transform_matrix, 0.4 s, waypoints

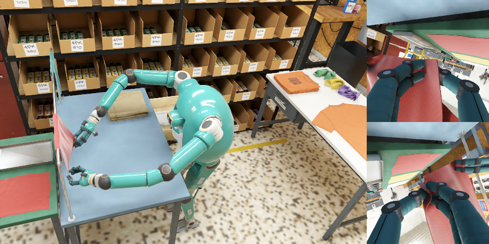R 724 -22 997, 70 61 -38, -53 79 29, 0, tips 0 -8 146, 12 5 148, -12 2 146. L 767 162 954, 67 -66 -33, 61 75 -25, 9, tips 0 13 146, 12 -13 147, -12 -13 147. Base. Camera 689 1308 2279, -31 -69 -65, -94 33 10
right matrix: -0.480 -0.532 0.698 0.724 0.004 0.794 0.608 -0.022 -0.878 0.294 -0.379 0.997; gripper: 0.000; thumb: 0.000 -0.008 0.146; index: 0.012 0.005 0.148; middle: -0.012 0.002 0.146
left matrix: -0.414 0.613 0.673 0.767 0.031 0.748 -0.663 0.162 -0.910 -0.254 -0.329 0.954; gripper: 0.009; thumb: 0.000 0.013 0.146; index: 0.012 -0.013 0.147; middle: -0.012 -0.013 0.147
base: 0.000 0.000 0.000

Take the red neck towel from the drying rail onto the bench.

right thumb: 0.000 0.019 0.129; index: 0.012 -0.020 0.134; middle: -0.012 -0.017 0.135
left matrix: -0.414 0.613 0.673 0.767 0.031 0.748 -0.663 0.162 -0.910 -0.254 -0.329 0.955; gripper: 0.000; thumb: 0.000 0.006 0.146; index: 0.012 -0.004 0.147; middle: -0.012 -0.005 0.147
